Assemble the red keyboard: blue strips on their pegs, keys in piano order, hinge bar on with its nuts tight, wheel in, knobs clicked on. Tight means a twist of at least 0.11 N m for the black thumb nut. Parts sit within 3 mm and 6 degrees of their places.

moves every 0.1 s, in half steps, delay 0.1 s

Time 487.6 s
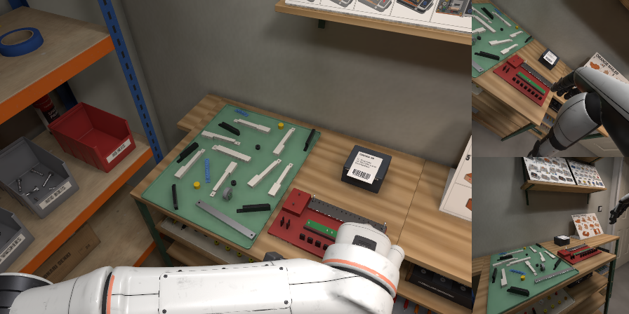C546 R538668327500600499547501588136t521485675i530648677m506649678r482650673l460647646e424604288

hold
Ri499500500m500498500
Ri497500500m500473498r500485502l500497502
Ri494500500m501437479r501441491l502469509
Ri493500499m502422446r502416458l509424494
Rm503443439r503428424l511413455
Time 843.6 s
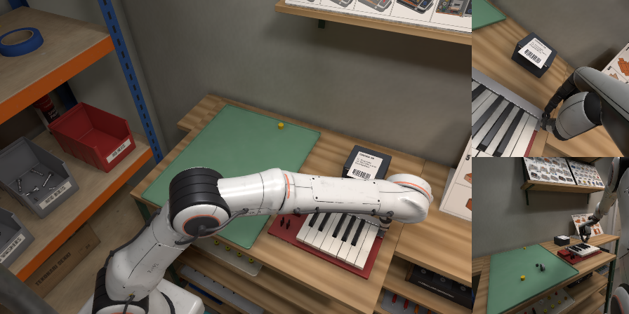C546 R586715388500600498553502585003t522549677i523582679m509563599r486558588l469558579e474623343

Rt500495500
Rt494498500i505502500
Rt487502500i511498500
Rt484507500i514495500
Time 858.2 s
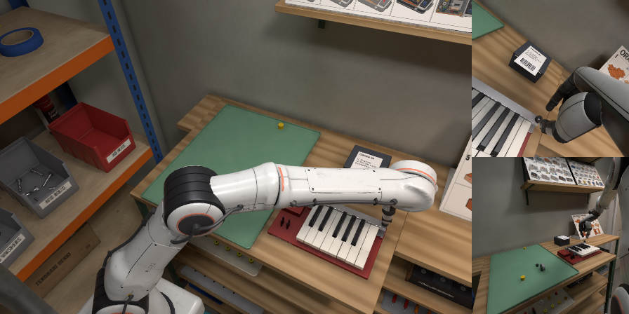C546 R586705388500600497553502585009t521545676i522588678m509561605r486557594l470555584e472621343

R479492509t500495500i499505500
R456488518500502500500t500492500i499507500
R430488533500504500500
R412494541500508500500
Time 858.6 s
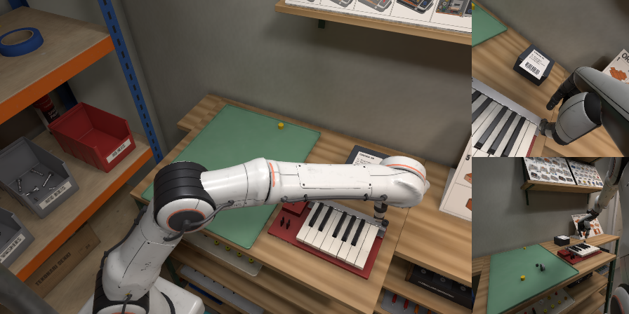C546 R578703392500600498555502584018t521538676i522594678m509562606r486557594l470555584e464616344

R403498546500512500500
R401498547500514500500
R399498547498514502500i500501500
R401498545498514502500
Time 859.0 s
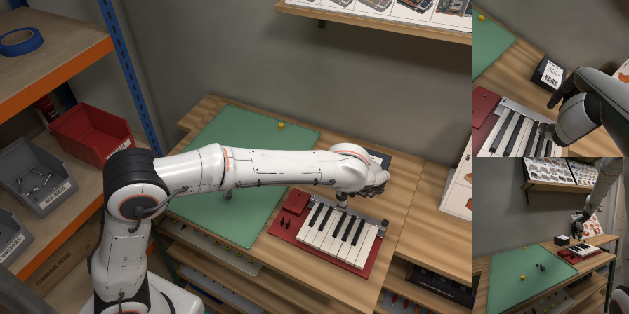C546 R556703403500600498563502577020t521537676i522595678m509562606r486557594l470555584e445608344

R401498547500514502500
R401498547500514502500
R401498547500514502500
R401498547500514502500
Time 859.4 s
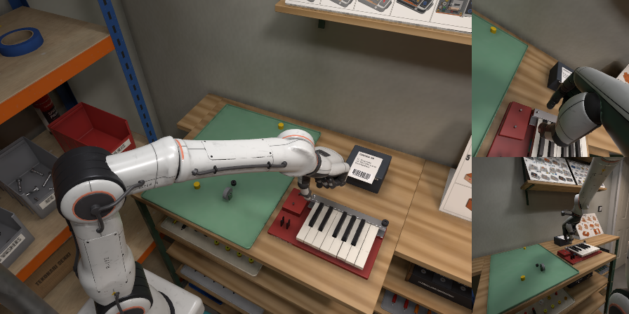C546 R534703413499600498572502570020t521537676i522595678m509562606r486557594l470555584e429604340

R401498547500514502500m499500500
R401500547500514502500
R403500546500514502500
R401500547501514504500
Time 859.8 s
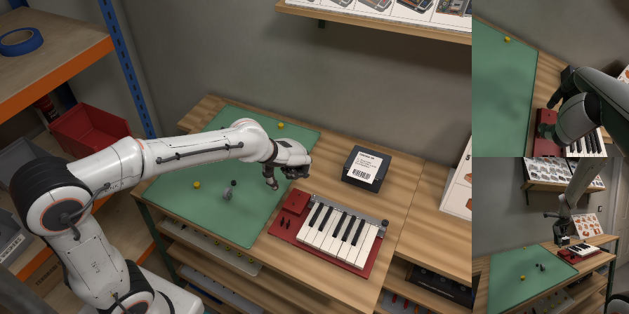C546 R512703424500600498579501561020t521537676i522595678m508562606r486557594l470555584e418604334

R403502546501514504500i500501500
R403506546501514504500
R405516546501514504500i501501500
R411532544500514502500m499500500
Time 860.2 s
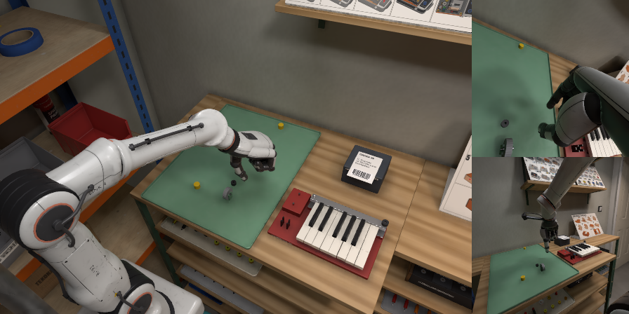C546 R491705434499600498585502552020t521537676i523595678m508562606r486557594l470555584e416604330

R430554535500510502500
R451570524501504504500
R475564511m499500500
R494546501
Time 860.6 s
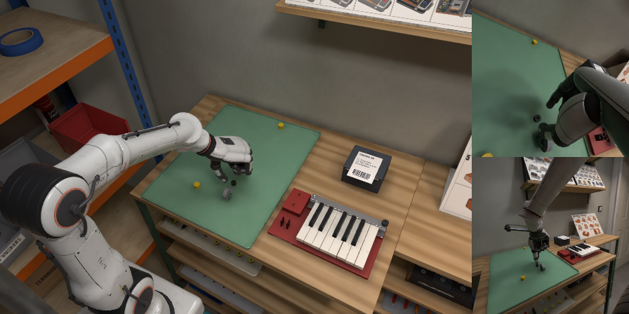C546 R479718440499600498588502548021t521537676i524596678m507562606r486557594l470555584e419604336

R502522498
R502506498i501500500
hold
hold
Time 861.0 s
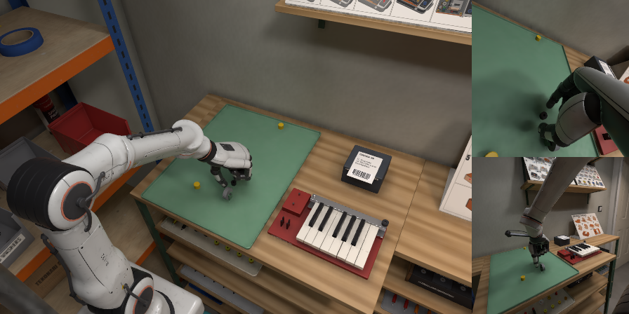C546 R479721440498600499588503548020t521537676i525595678m507562606r486557594l470555584e420604337

hold
hold
R504500498
Ri501500500
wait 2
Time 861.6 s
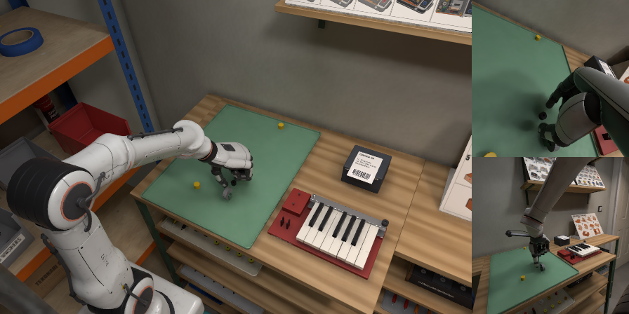C546 R480721440498600499588503548020t521537676i526595678m506562606r486557594l470555584e420604337

R500502500
R500506500i499500500
R500508502500502500500
R498510502
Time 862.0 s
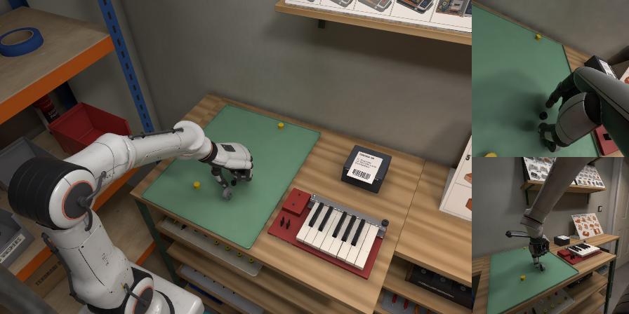C546 R480722440498600499588503548020t521537676i526595678m506562606r486557594l470555584e420604338

R498510502
R500510500
R502508500
R502506498
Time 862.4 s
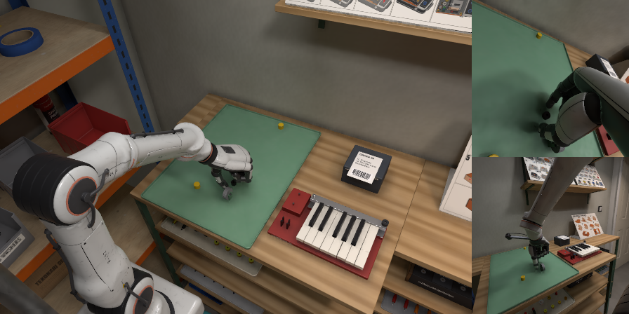C546 R480724440498600499588503548020t521537676i525595678m506562606r486557594l470555584e421604340

R500498498i499501500
hold
hold
hold
hold
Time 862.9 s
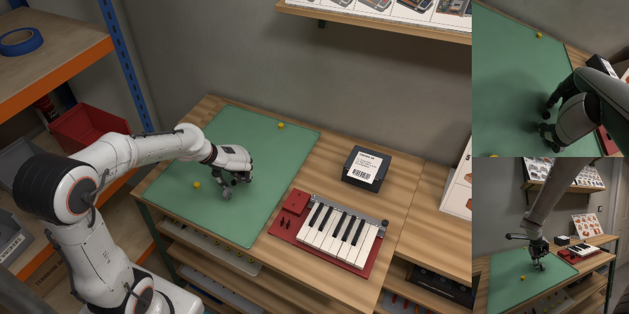C546 R480724440498600499588503548020t521537676i525595678m506562606r486557594l470555584e421604340

Ri501500500
Rt500504500i499498500
Rt501509500i500493500
Rt500512500i499490500
Rt500511500i500489500
R500498498t500506500i501492500m499500500
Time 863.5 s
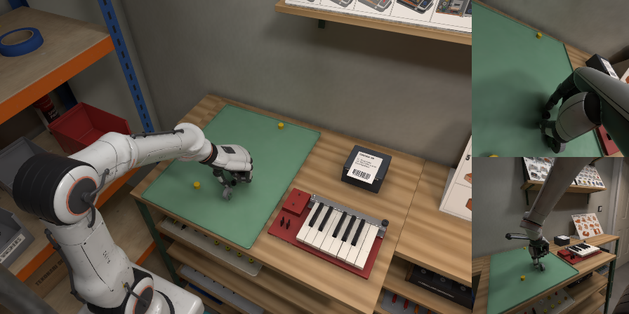C546 R480724440498600499588503548003t521549677i525585679m506562606r486557594l470555584e421604340

Rt500503499i501496499m499500499r500500499
Rt501506498i501493497m500500496r500500496l500501497
Rt501509497i500492497m501499495l501500496
Rm502500495r500500496l501501496
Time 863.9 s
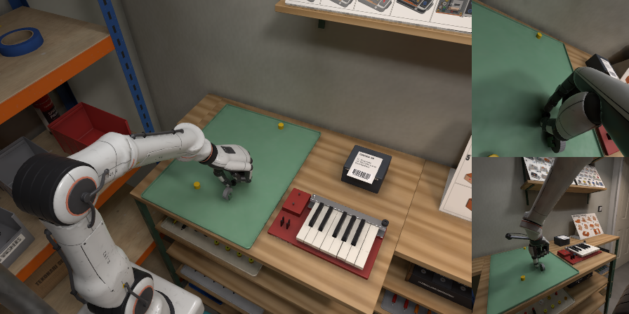C546 R480724440498600499588503548001t521550676i526583678m506562602r486557590l470556582e421604340

Ri499493498m501500495r500500496l501501496
Ri499492498m501500496r499500496
Ri499491497m501500496r499501496l500501497
Rm501500496r500501496l500501497
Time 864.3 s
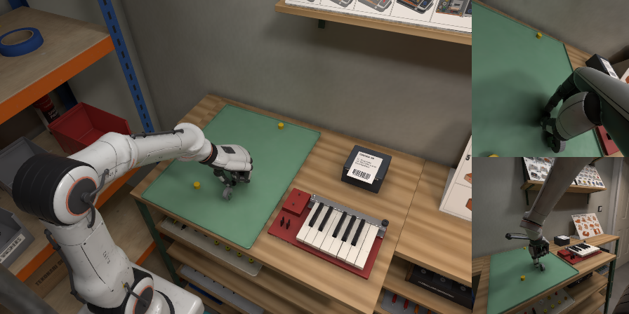C546 R480724440498600499588503548001t521550676i523583678m508562597r486558585l470557577e421604340

Rm501500496r500501496l500501497
Rm501500496r500501496l500501497
R500492500i501492498m500500496l500501497
R500470500
